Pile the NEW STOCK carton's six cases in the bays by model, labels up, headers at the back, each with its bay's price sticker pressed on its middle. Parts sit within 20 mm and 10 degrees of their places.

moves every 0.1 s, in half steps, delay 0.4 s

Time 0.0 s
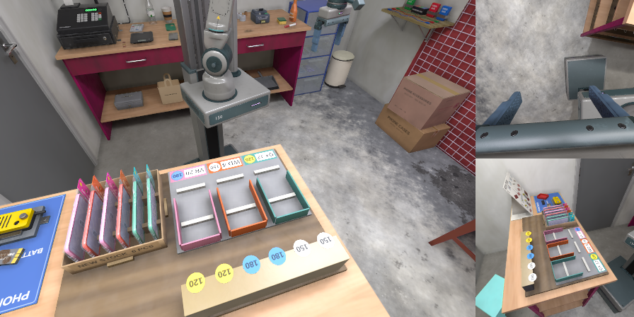C547 R582585472500600500414499449110e497508486

hold
B504500494
B513500480
R501500497 B525499461
R501502493 B536498443
B542497433
R498500496 B543497433
B539498441
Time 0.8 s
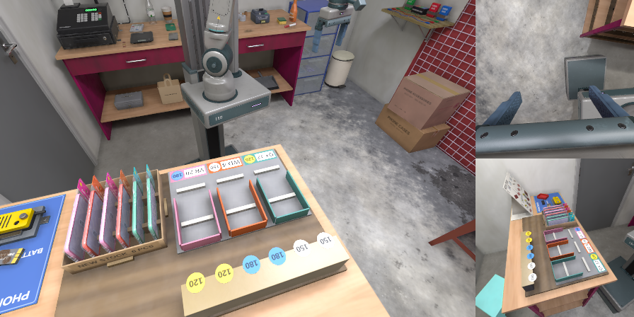C547 R582585467500600499413499451110e498508484

B530499455
B518499473
R500498504
R501498506
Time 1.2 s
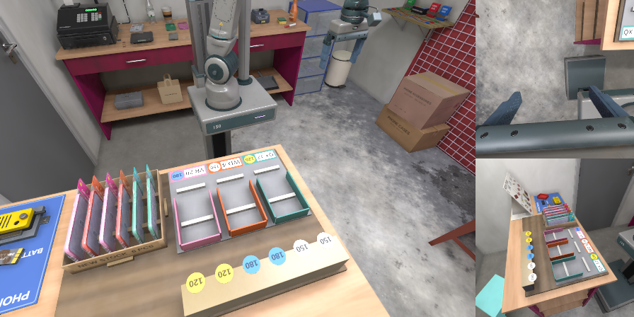C547 R581585432499600500405499468110e501508466

hold
hold
hold
hold
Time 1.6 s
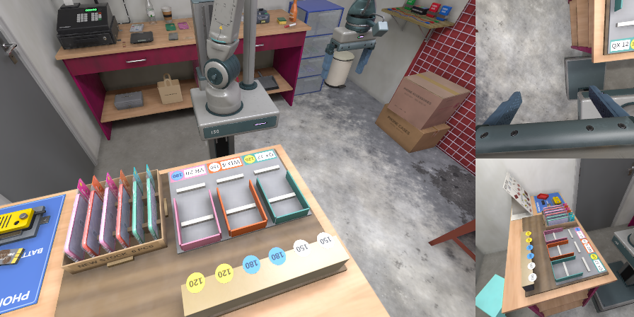C547 R579585418500600500403500475110e502508455

hold
R476506483500514500460
R451512467500532500460
R423516448500550500460
R408520437500560500460
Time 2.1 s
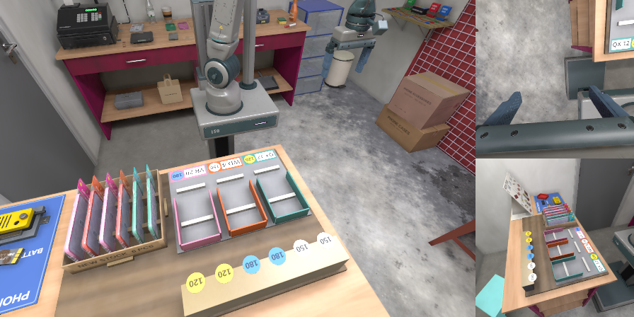C547 R580585420500600500403499474110e502508456

R399524429500566500474
R397524428500566500500
R397524428500568500500
R398524430500568500500
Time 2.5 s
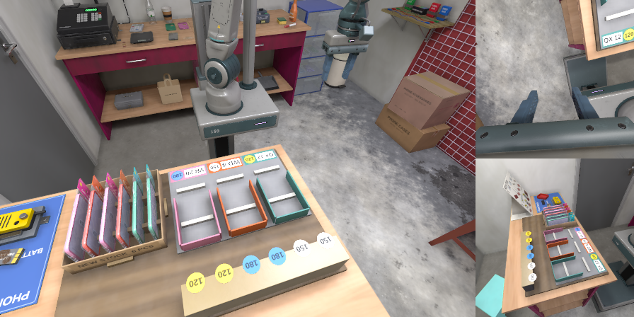C547 R571587414500600500400500493052e498507456

R398524430500568500500
R396524431498566501500
R397524428498566501500
R397526428500568500500
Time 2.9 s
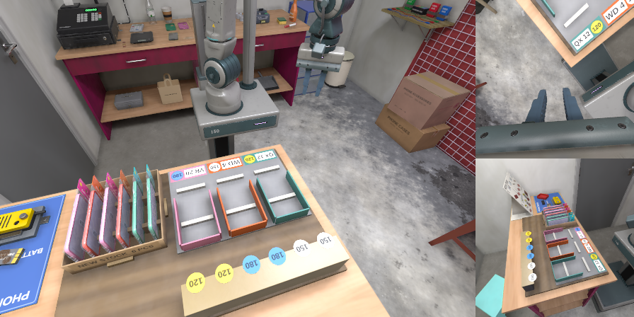C547 R551592400500600500408500539026e491506458

R397526428500568500500
R397524428500568500500
R395524429499566503500
R397524428499566503500
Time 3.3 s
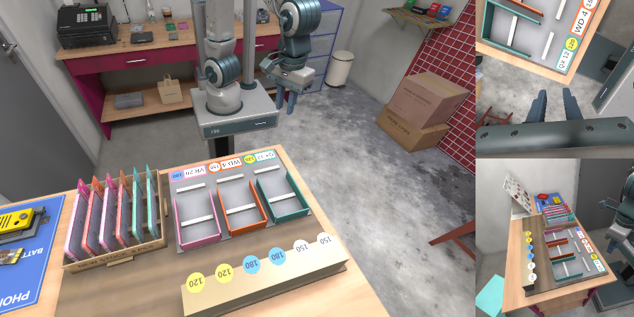C547 R530597386500600500435500576026e488506456

R397524428498568501500
R397524428500568500500
R395524429500566500500
R395526429500566500500e520528422
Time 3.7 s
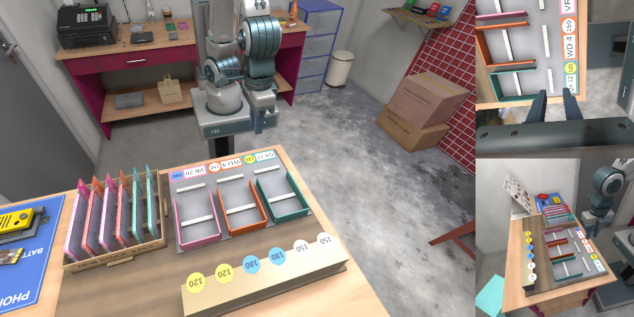C547 R509602372500600500478500598026e491507449

R396524431498568501500
R398524430498568501500
R398526430498568501500
R397526428500566500500
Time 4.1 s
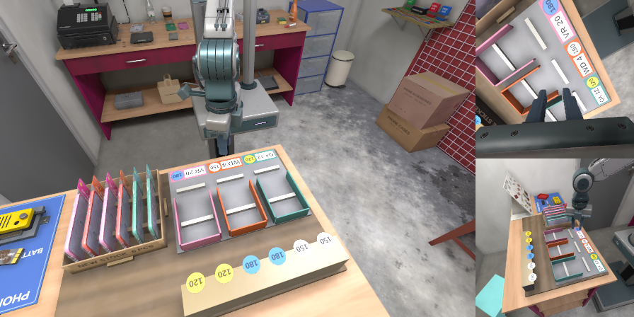C547 R488607357500600501525499597026e494510436

R398526430500566500500
R401524432500564500500
R414520444498554501500
R435516457498542501500
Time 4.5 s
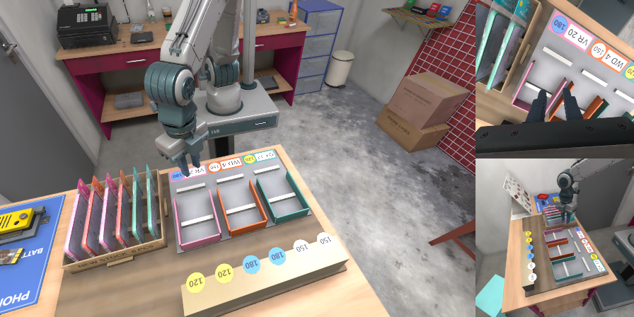C547 R467612343500600500567500575026e496518418

R465508476498524501500
hold
hold
R503500501
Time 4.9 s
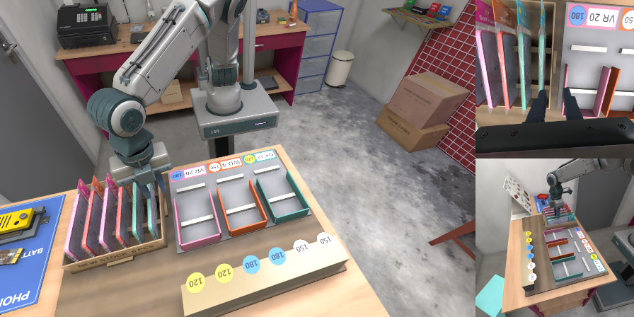C547 R447617330500600501592499539026e491530400

hold
hold
R501516502501500502500
R499532503
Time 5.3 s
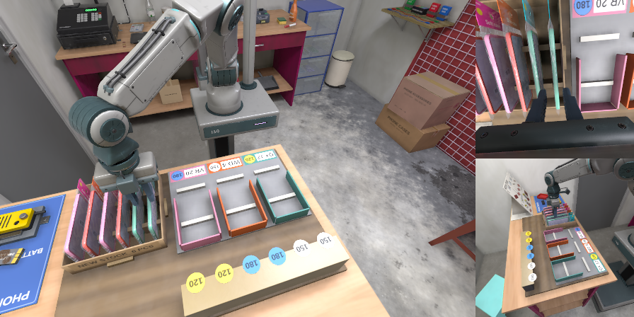C547 R443618327500600500596500529026e489533397

R499550503503500501500
R499554503
R501548502
R501538502
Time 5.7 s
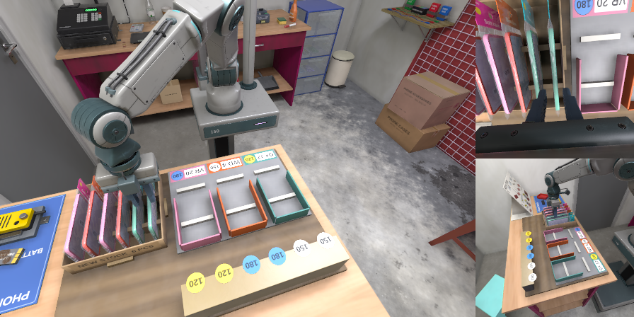C547 R443620327499600500596501529026e490534397

R500520500
hold
hold
R498500501500502500483
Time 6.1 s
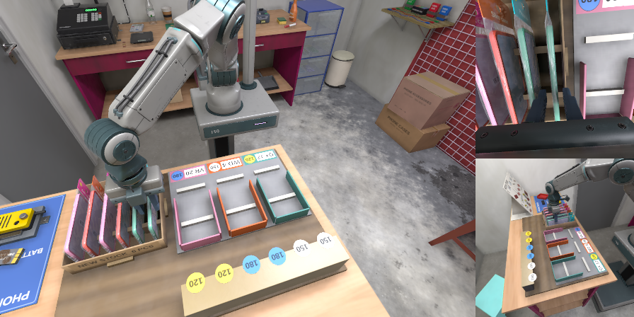C547 R443630327499600501596500529026e490537393

hold
hold
hold
hold
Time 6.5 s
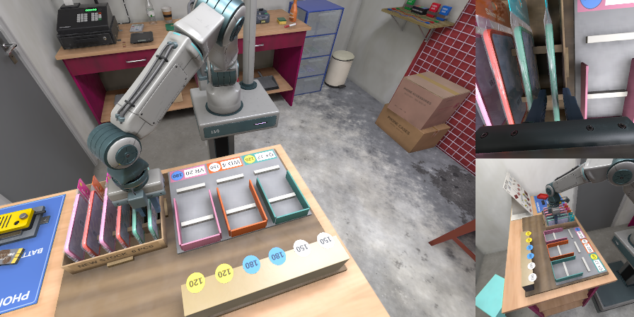C547 R443631327499600501596500529026e490538393

hold
R500484500500500500497
R500464500
R501436502
R501414506500498500500
R496398522
R493394538500496500500
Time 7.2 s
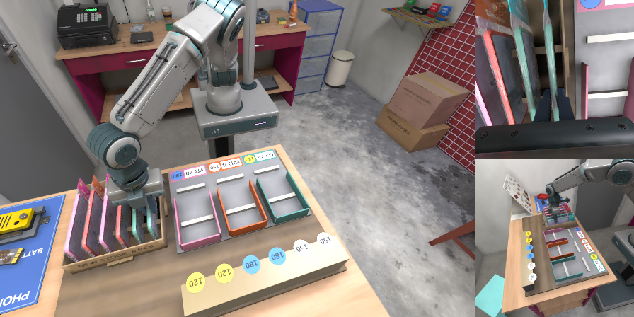C547 R442631327499600501596500528010e490538393

R500404552500482500500
R515418555500462500500
R540440547500434500500
R560460536501414497500
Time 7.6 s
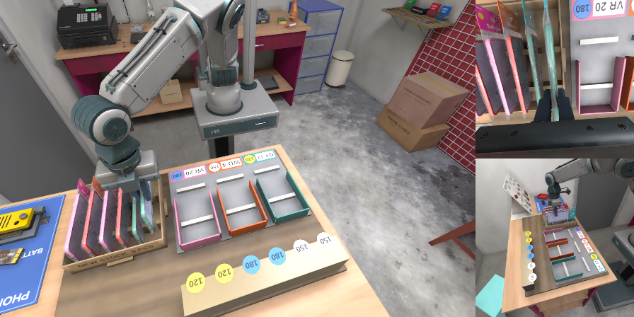C547 R442615329499600501596501529010e490532399

R574480529500402496500
R577492527499400494500
R579496526499398494500
R579498526499398494500
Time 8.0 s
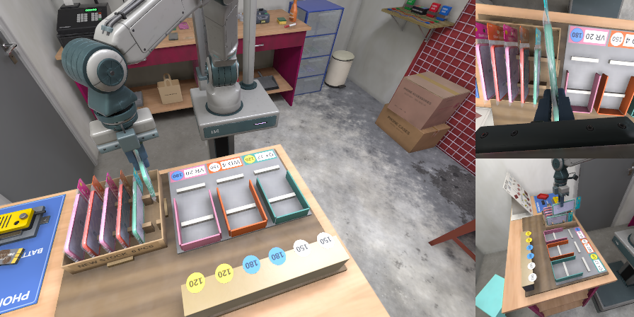C547 R447597340499600500581501559010e490519416

R582500527497398495500
R580502528495400491500
R583506529493400488500
R583512529493402486500
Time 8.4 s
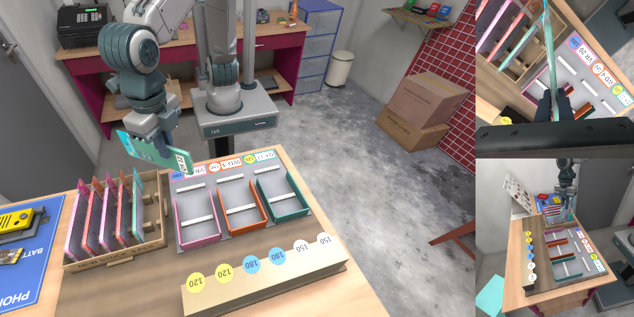C547 R460595345503600500533499595010e490515424

R585516528489404483500
R587518529490406481500
R586518530490406481500
R587522529489408479500
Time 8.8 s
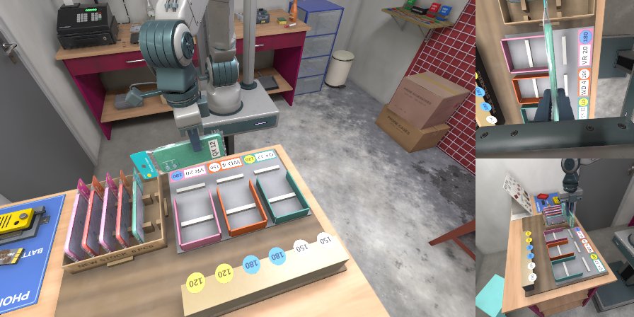C547 R477596350508600501463502593010e489511432

R586530527488416473500
R585542528488426468500
R585552528488438461500
R582558527489448458500
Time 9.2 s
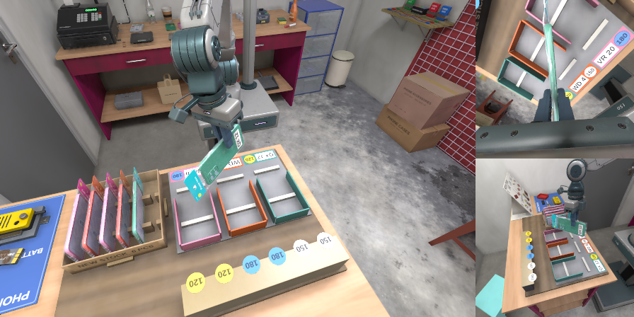C547 R494600356519598503415515550010e489510436

R568554523491458462500
R552542518493468470500
R530522509497482481500
R511508503
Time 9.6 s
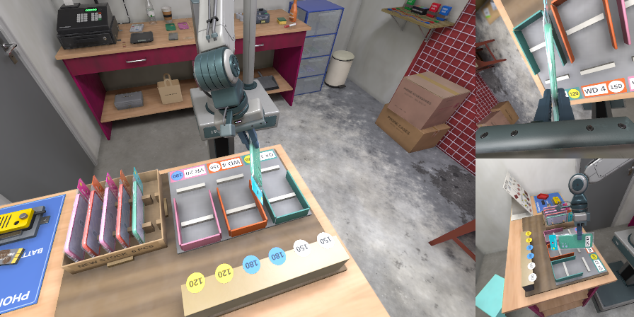C547 R512607362537592509407537499010e489511433

hold
hold
hold
R504512503
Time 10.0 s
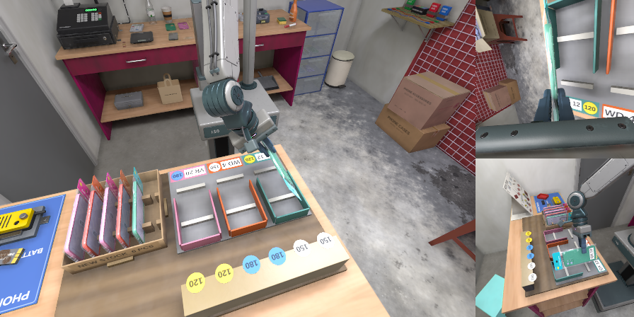C547 R523616365553583516420555477010e489514426

R509524504
R514538506
R516544505501498502500
R516546505
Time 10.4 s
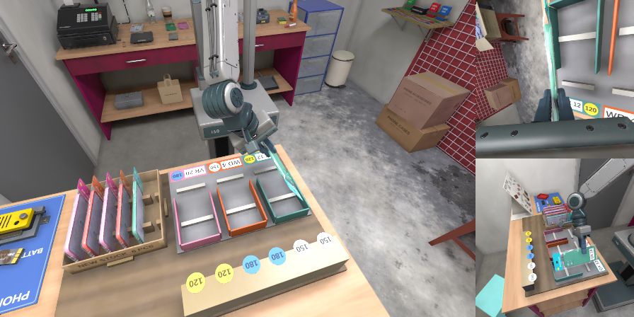C547 R523616365554583516421556476010e489514425

R514544504
R509534504
R506524503500500500530
hold
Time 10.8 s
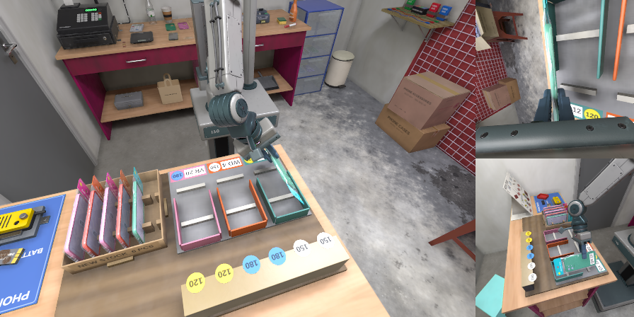C547 R526624366553583517420556476010e490516422

hold
R500500500
R497502499
R489506497
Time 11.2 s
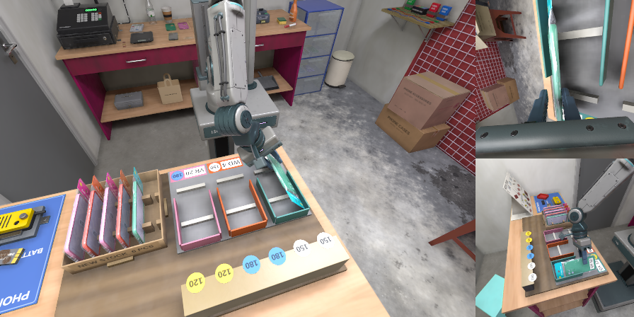C547 R528631367553583517420556476037e491518418

R478512493
R470520491
R468528490
R470528491
R476522492
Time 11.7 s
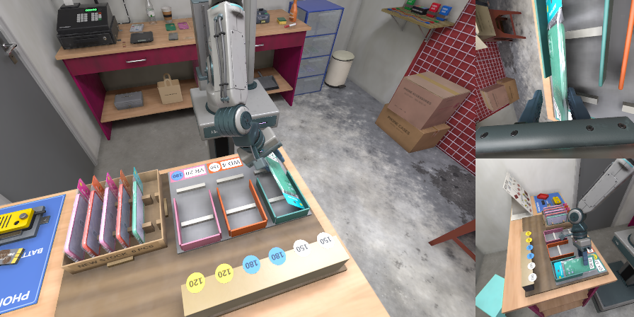C547 R527631367553583517420555476040e491518417

R478514493e500508487
R481510494
R481500494
R484490495
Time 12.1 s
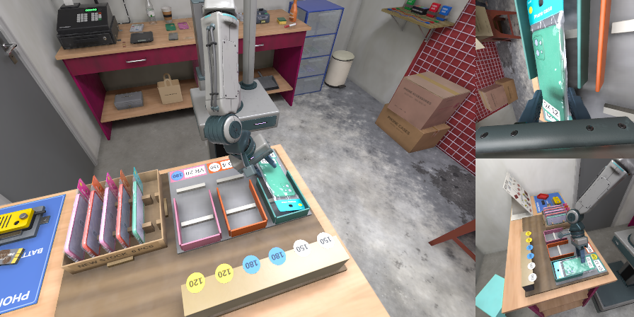C547 R521636365553583517420556476040e489521413

R487480498
R493478499
R497484499
hold
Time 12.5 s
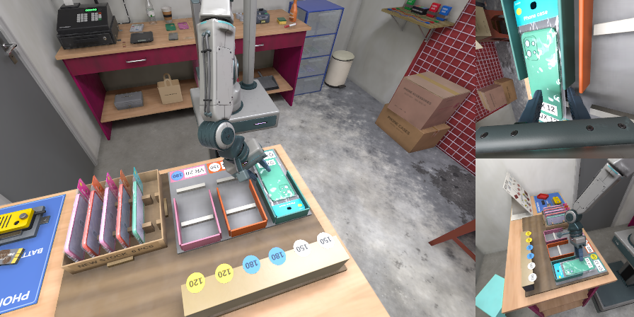C547 R517638364553583517420556476040e489522410

hold
hold
R500494500501520502492
R501486497503540505500
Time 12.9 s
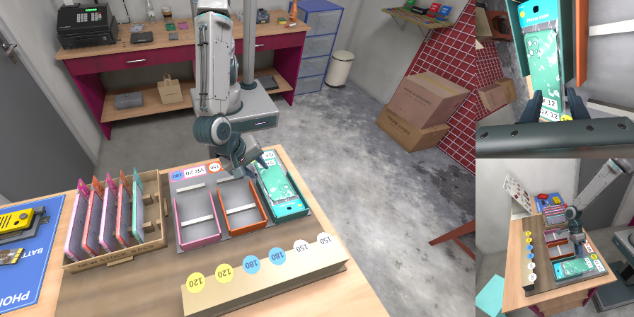C547 R516634363553583517420556476040e488521413

R500478500504562507500
R502476499505574509500
R503476496506580511500
R504476491506582511500
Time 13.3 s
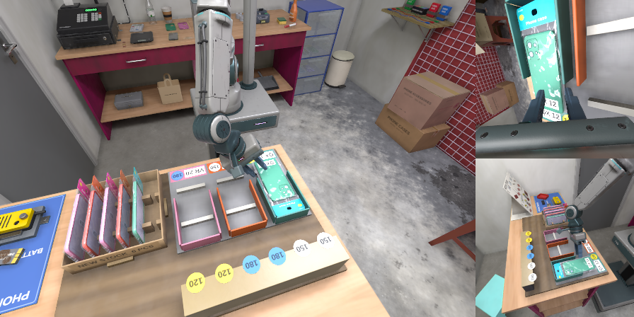C547 R516634363553584513418555483032e488520414

R511478483506582511500
R517482476506582511500
R521486471504576512500
R519490472503570510500
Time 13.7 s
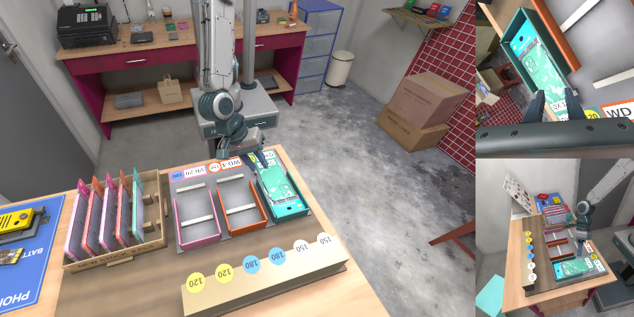C547 R516629363548587490417549528032e489514426

R516490467501564506500
R506492456498562505500
R492494437488554504500
R469496415475540500500
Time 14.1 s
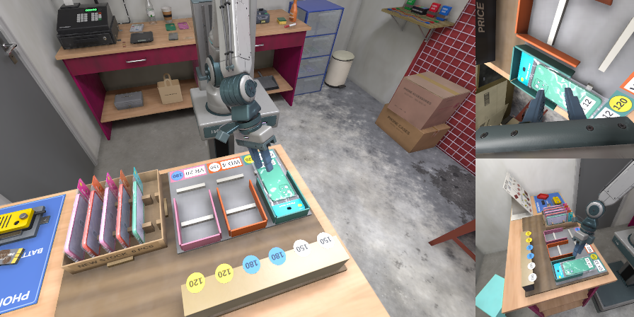C547 R519626358530591470441542569032e493510436

R454498411470522498500
R452500426474512498500
R463502447478504498500
R471502457481502499500
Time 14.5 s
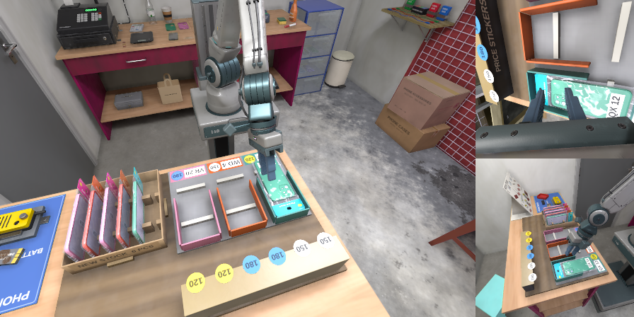C547 R519624347513590458470544585032e502511437

R471500457483502498500
R473498453483502498500
R470498448479500495500
R465500442477498492500e418524455
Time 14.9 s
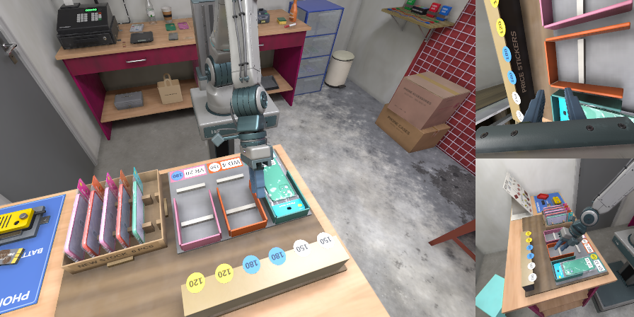C547 R511624334510581442477559577032e497513429

R463498438477498490500e422528455
R461500430474496489500e414540453
R449502412465494485500e381564441
R436502400461492482500
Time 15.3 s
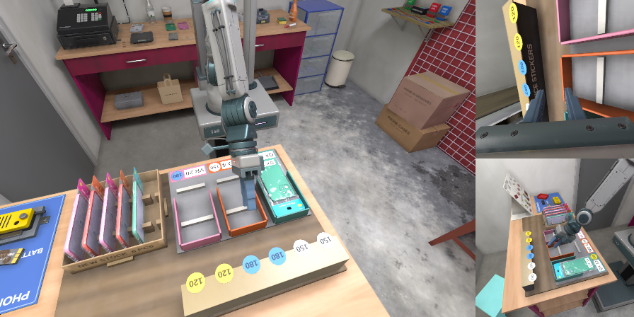C547 R505624324511572432479569569032e484516421

R438500408464492483500
R457498435473494487500
R480498466
hold
